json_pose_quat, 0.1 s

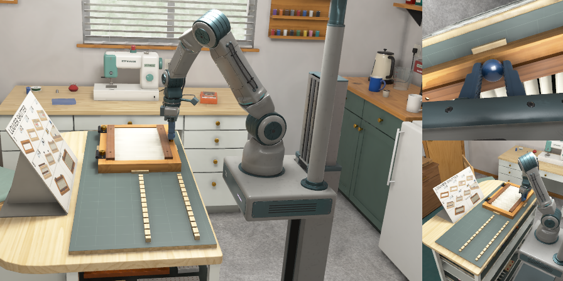R 348 -269 75, 0 0 -100, 23 97 0, 29. Base. Camera 594 1550 708, -20 -92 -33, -98 20 6
{"arm": {"position": [0.348, -0.269, 0.075], "rotation": [0.000, 0.118, 0.993, 0.001], "gripper": 0.029}, "base": [0.000, 0.000, 0.000]}

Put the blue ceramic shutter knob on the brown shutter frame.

{"arm": {"position": [0.349, -0.268, 0.073], "rotation": [0.000, 0.379, 0.925, 0.001], "gripper": 0.026}}
